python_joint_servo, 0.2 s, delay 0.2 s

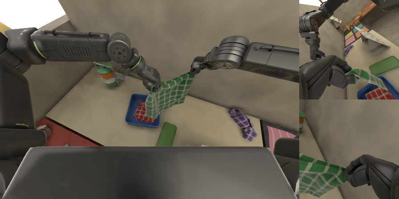R joints 103 66 -102 131 59 -72 70, 472 -213 1182, 0 0 -100, 100 1 0, 0, tips 14 40 101, 20 46 104, 5 46 104, -9 36 47, -18 35 43. L joints 101 37 -100 120 108 -48 -19, 379 -6 1182, 0 0 -100, 11 99 0, 0, tips 13 -36 102, 19 -48 104, 5 -48 104, -8 -36 47, -18 -35 43. Torso joints 886. Base. Head 0 60. Camera 121 1 1539, 50 0 -87, 0 -100 0
right.servo_j([1.801, 1.143, -1.779, 2.281, 1.037, -1.252, 1.230])
right.gripper.move(0.000)
right.move_thumb(0.014, 0.040, 0.101)
right.move_index(0.020, 0.046, 0.104)
right.move_middle(0.005, 0.046, 0.104)
right.move_ring(-0.009, 0.036, 0.047)
right.move_little(-0.018, 0.035, 0.043)
left.servo_j([1.764, 0.640, -1.738, 2.091, 1.878, -0.831, -0.334])
left.gripper.move(0.000)
left.move_thumb(0.013, -0.036, 0.102)
left.move_index(0.019, -0.048, 0.104)
left.move_middle(0.005, -0.048, 0.104)
left.move_ring(-0.008, -0.036, 0.047)
left.move_little(-0.018, -0.035, 0.043)
torso.move(0.886)
base.move(0.000, 0.000, 0.000)
head.move(0.000, 1.046)

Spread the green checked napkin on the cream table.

right.servo_j([1.801, 1.141, -1.779, 2.280, 1.036, -1.252, 1.231])
right.move_thumb(0.014, 0.048, 0.097)
right.move_index(0.018, 0.041, 0.102)
right.move_middle(0.005, 0.040, 0.101)
right.move_ring(-0.009, 0.036, 0.046)
left.servo_j([1.763, 0.642, -1.738, 2.090, 1.880, -0.833, -0.337])
left.move_thumb(0.015, -0.047, 0.098)
left.move_index(0.018, -0.042, 0.102)
left.move_middle(0.004, -0.042, 0.102)
left.move_ring(-0.008, -0.035, 0.048)
base.move(-0.001, 0.002, 0.043)
head.move(0.002, 1.046)
